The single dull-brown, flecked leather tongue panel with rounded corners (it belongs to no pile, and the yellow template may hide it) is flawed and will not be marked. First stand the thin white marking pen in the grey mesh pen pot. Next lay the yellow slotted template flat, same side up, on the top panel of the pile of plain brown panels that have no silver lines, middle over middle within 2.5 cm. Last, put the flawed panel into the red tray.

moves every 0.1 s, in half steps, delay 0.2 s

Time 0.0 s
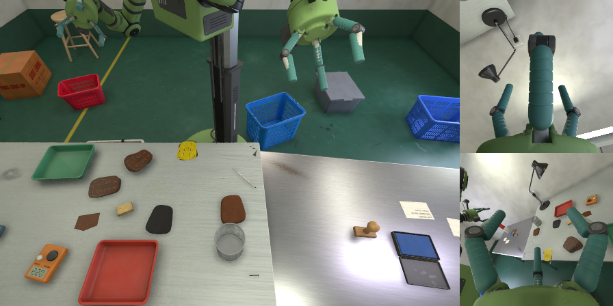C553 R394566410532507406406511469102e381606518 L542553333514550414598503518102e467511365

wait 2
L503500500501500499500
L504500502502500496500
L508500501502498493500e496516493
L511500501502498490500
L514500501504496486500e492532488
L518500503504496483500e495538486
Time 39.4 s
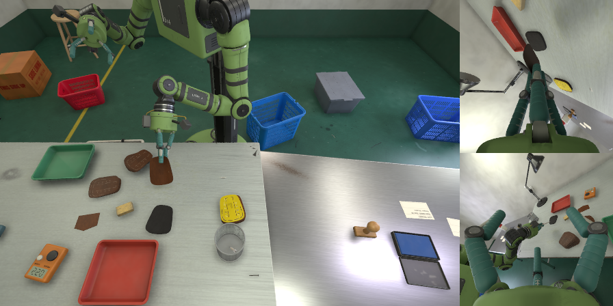C553 R394582410532507406406511469102e381621518 L445637346495564423504577564005e506634409

L464504363499506501500
L466508365496506501500
L466512365494506502500
L467516366493506501500
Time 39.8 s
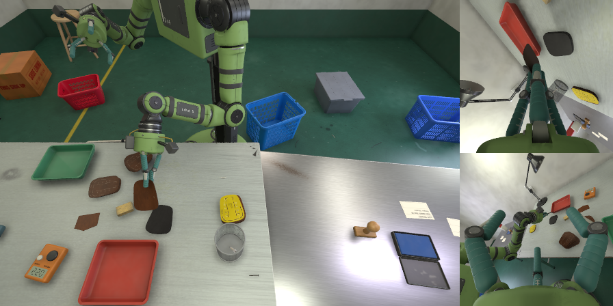C553 R394582410532507406406511469102e381621518 L440636324493565425507576565005e499631395

L467522369493506501500
L469528378493506501500
L471534389493506501500
L477536411
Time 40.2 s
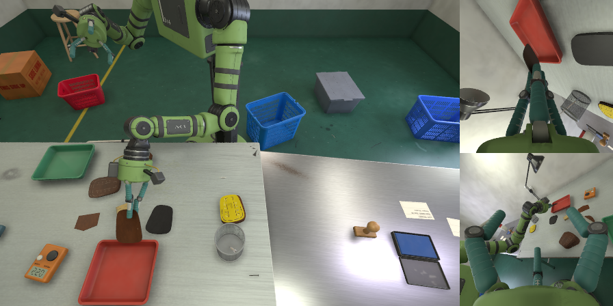C553 R394581410532507406406511469102e381621518 L434638302490563423508578563005e493625385

L481532431496504501500
L490522458
hold
hold
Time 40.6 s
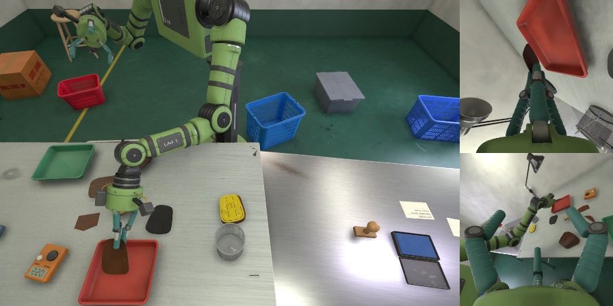C553 R394582410532507406406511469102e381621518 L430643285487561422509579560005e487619377

L501504501499500499500
hold
hold
L500502500
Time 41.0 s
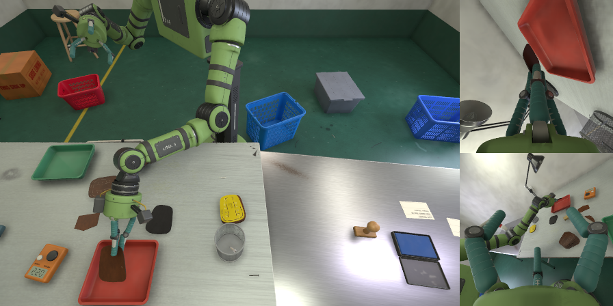C553 R394582410532507406406511469102e381621518 L429644283487560421509580560005e486618376

L499510499
L499524496
L498536491
L498544491
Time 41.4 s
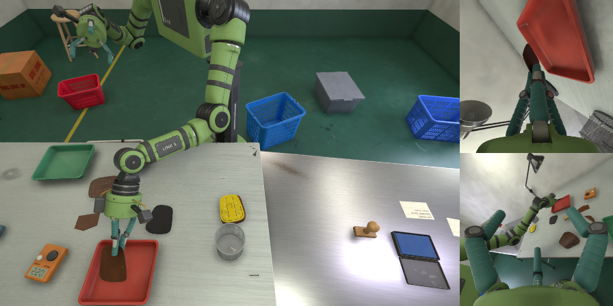C553 R394582410532507406406511468102e381621518 L429644283487560421509580559005e486618377

L496544490
L498544491
L499536490500500500518
L500526494
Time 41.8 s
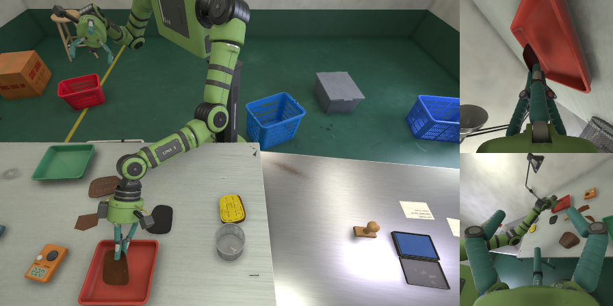C553 R394582410532507406406511469102e381621518 L429651282487560421509580559005e485618377

L500514494500500500535
L500508497
L499504496500500500527
L499504496
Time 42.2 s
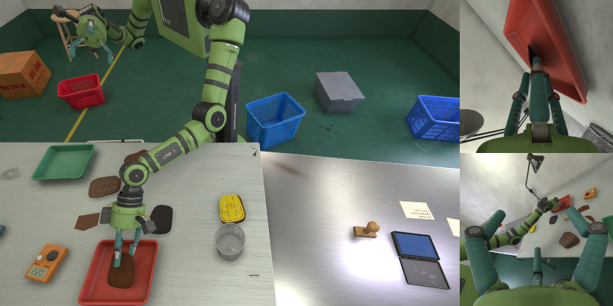C553 R394582410532507406406511469102e381621518 L429656280487560421509580559036e483617377

L498502494500500500529
L499502493
L499500493500500500512
hold
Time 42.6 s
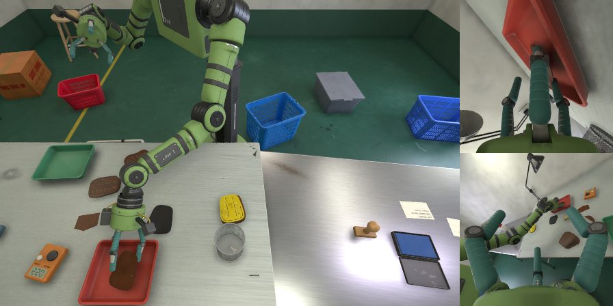C553 R394582410532507406406511469102e381621518 L428657280487560421509580559073e483617376

hold
hold
L502478511
L504454523500500500503
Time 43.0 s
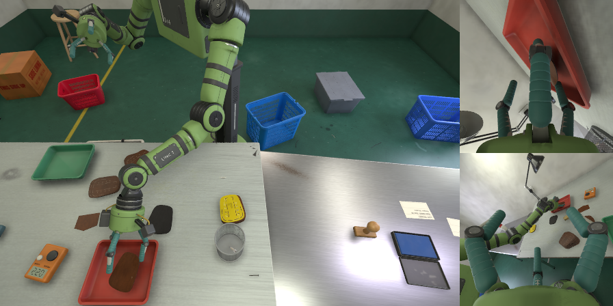C553 R394582410532507406406511469102e381621518 L428657279487560421509580559085e482616376

L509426543503500500500
L511410557507500499505
L514402576513500497500
L515404586519500497505
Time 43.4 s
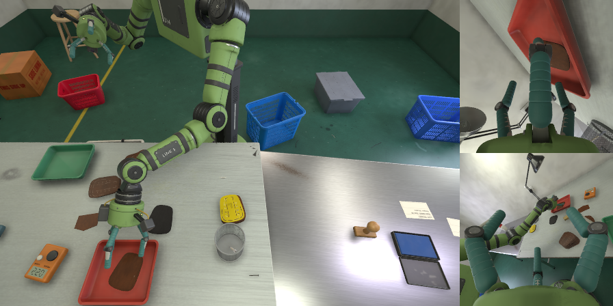C553 R394582410532507406406511468102e381621518 L429651282487560421509580560088e485618377

L516410590521500497500
L516418587523500496503
L514430576520500496500
L511444560516500497500
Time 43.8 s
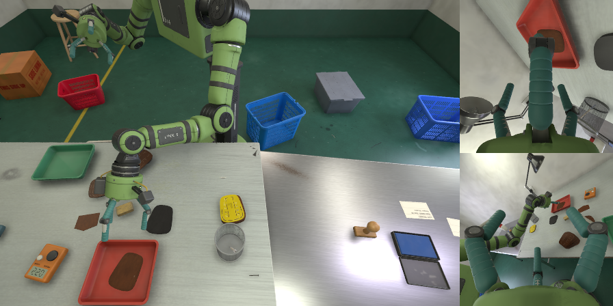C553 R394582410532507406406511468102e381621518 L431635295488567427510575566099e489620378

L506466537511500498500
hold
hold
hold
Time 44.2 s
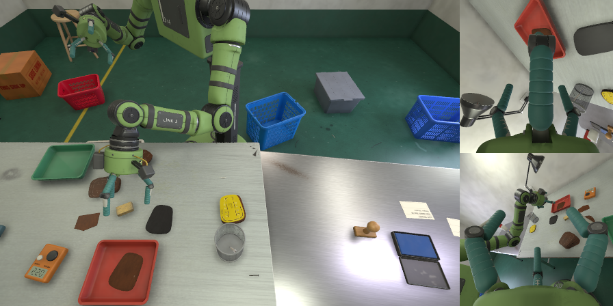C553 R394581410532507406406511468102e381621518 L433625306489573433512568572102e489619378

hold
hold
hold
hold
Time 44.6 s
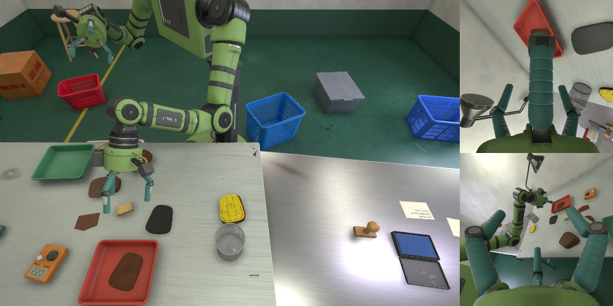C553 R394582410532507406406511468102e381621518 L433625306489574434512567574102e488619377

hold
hold
hold
hold
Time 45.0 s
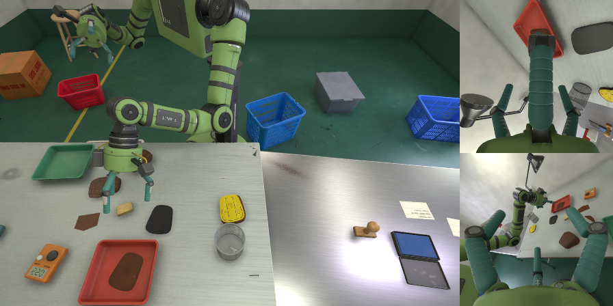C553 R394582410532507406406511468102e381621518 L433625306489574434512567574102e488619377

hold
hold
hold
hold
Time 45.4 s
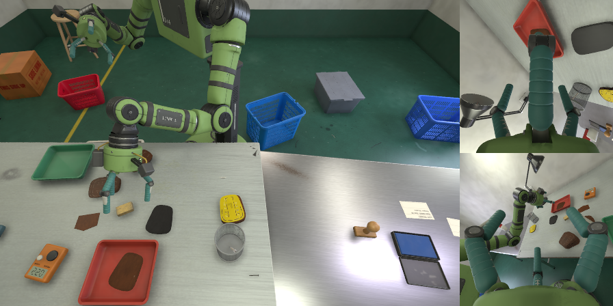C553 R394582410532507406406511468102e381621518 L433625306489574434512567574102e488619377

done
